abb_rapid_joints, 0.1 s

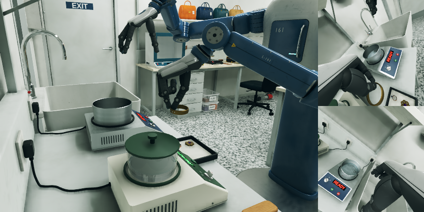R joints 74 54 -57 108 -121 87 -134, 775 -307 356, 0 0 -100, 100 0 0, 136, tips 21 -15 175, 30 148 177, 6 149 178, -18 150 173, -40 147 146. L joints 51 26 -46 99 49 -75 10, 790 35 184, 4 -4 -100, -76 65 -6, 0, tips 22 -56 176, 24 -76 178, 9 -64 89, -14 -60 80, -31 -59 73. Torso joints 391. Camera 1163 706 424, -41 -86 -31, -90 43 2
T_ROB_R: MoveAbsJ [74.0,54.0,-56.5,108.0,-121.0,86.9,-134.2], vmax, fine, tool0;
T_ROB_R: g_MoveTo 136.3;
T_ROB_R: Set_thumb [21.2,-15.5,175.3];
T_ROB_R: Set_index [29.9,148.4,177.0];
T_ROB_R: Set_middle [5.6,149.1,178.0];
T_ROB_R: Set_ring [-17.8,149.7,172.7];
T_ROB_R: Set_little [-39.9,147.0,145.9];
T_ROB_L: MoveAbsJ [51.2,26.2,-46.0,99.3,49.0,-75.2,10.5], vmax, fine, tool0;
T_ROB_L: g_MoveTo 0.0;
T_ROB_L: Set_thumb [21.9,-56.1,176.5];
T_ROB_L: Set_index [24.2,-75.5,178.3];
T_ROB_L: Set_middle [9.2,-63.8,88.8];
T_ROB_L: Set_ring [-14.2,-60.3,79.9];
T_ROB_L: Set_little [-31.0,-59.3,72.7];
Set_torso [390.7];

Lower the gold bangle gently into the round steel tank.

T_ROB_R: MoveAbsJ [73.9,54.0,-56.5,108.1,-120.9,86.9,-134.2], vmax, fine, tool0;
T_ROB_L: MoveAbsJ [55.5,20.2,-47.1,94.8,43.7,-78.1,16.8], vmax, fine, tool0;
T_ROB_L: Set_thumb [23.6,-71.2,171.5];
T_ROB_L: Set_index [26.1,-61.0,172.8];
T_ROB_L: Set_middle [9.2,-63.8,88.6];
T_ROB_L: Set_ring [-14.4,-60.7,79.7];
T_ROB_L: Set_little [-30.3,-58.9,73.1];
